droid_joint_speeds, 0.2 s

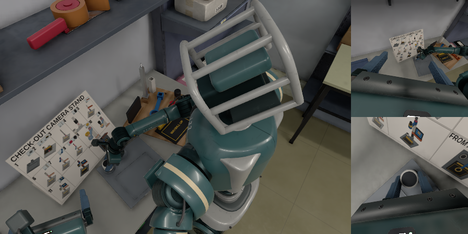R joints 50 -11 -75 61 -141 61 15, 469 197 63, 27 38 -89, 81 -58 0, 43. L joints 121 127 -55 122 -50 91 -20, 209 432 538, 80 -34 -50, -46 -88 -14, 110. Torso joints 483. Base. Camera -97 400 1039, 39 -49 -78, -79 -62 -1

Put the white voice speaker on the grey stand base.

[-0.04, -0.03, -0.02, -0.10, -0.02, -0.09, -0.03, 0.66, 0.00, 0.00, 0.00, 0.00, 0.00, 0.00, 0.00, 0.00, 0.000, 0.000, 0.000, 0.00]
